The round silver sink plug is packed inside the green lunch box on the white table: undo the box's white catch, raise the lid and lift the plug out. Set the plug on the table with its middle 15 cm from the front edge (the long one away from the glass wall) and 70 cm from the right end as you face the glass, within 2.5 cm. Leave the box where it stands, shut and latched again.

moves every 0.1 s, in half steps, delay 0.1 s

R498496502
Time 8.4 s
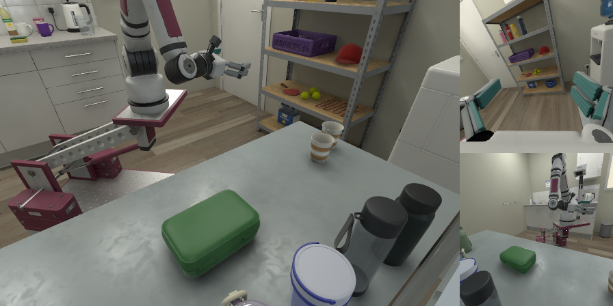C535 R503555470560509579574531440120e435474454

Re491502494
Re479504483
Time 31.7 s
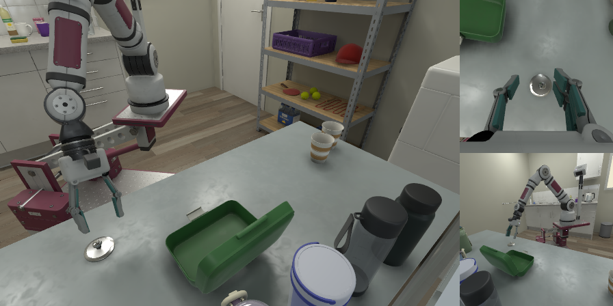C535 R431603340523586454434480428064e418488429

R561452492489466514500
R563454492489466512500
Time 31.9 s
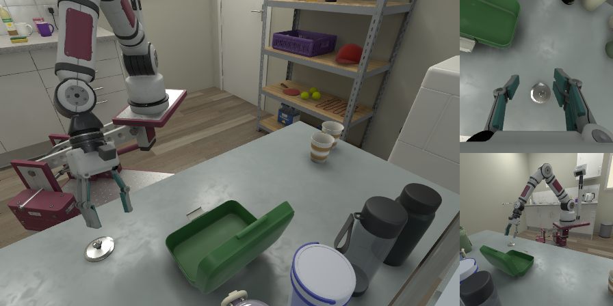C535 R438598339525585454445473421064e422486432

R565456491489468512500
R563458491489468514500
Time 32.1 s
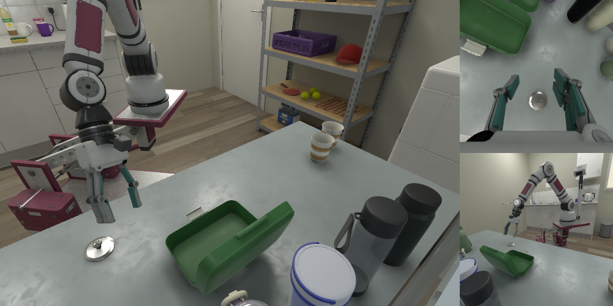C535 R445593338526584453456467416064e425485433

R566464489489468514500
R566466487489468514500
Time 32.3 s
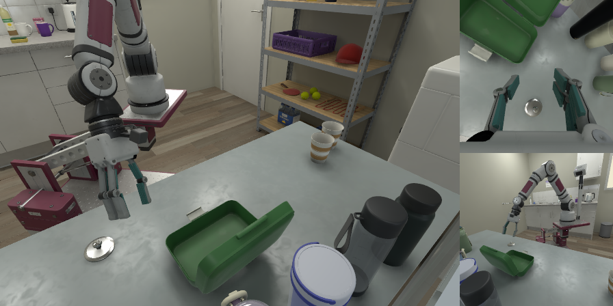C535 R453589337527584453469462413064e429485435

R570470486489468514500
R570472486489468512500
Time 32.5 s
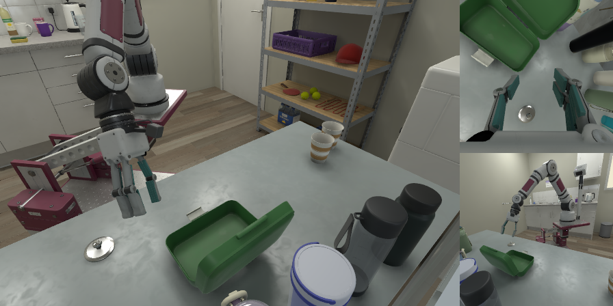C535 R461586335528584453482457412064e433486435

R571476484489466512500
R569478482489468514500
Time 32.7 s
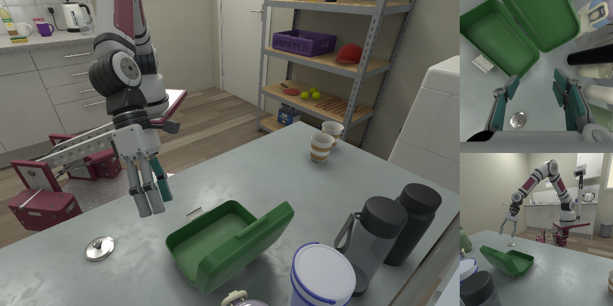C535 R469584333530583454496452412064e436487435

R571482480489468514500
R574486478489468514500
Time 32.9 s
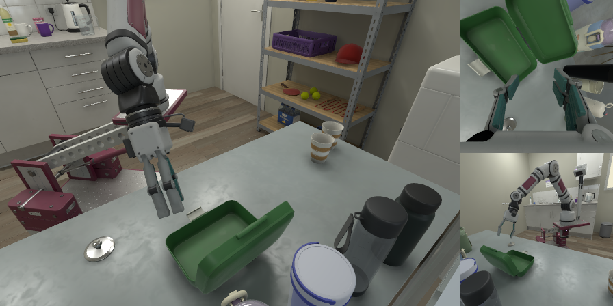C535 R477582331531583454509449414064e440489434

R576488479489468512500
R576488479489466512500
